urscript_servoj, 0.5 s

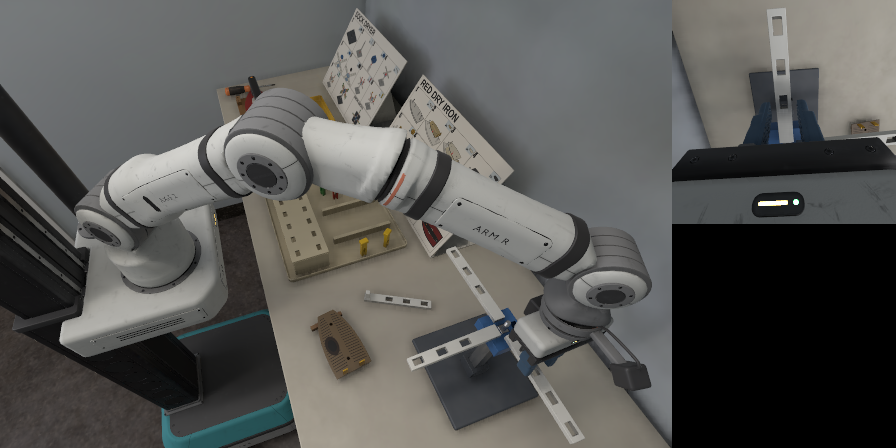R joints 36 52 57 -7 66 55, 628 -440 246, 0 -14 -99, -100 -3 1, 30. Torso joints 569. Base. Camera 305 -519 811, 16 60 -78, 95 -31 -4
servoj([0.6241, 0.9090, 1.0017, -0.1234, 1.1560, 0.9645])
rq_move(185)
set_torso([0.569])
set_base([0.000, 0.000, 0.0000])

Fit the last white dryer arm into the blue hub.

servoj([0.5325, 0.6464, 1.4147, -0.0882, 1.0447, 0.6718])
rq_move(178)
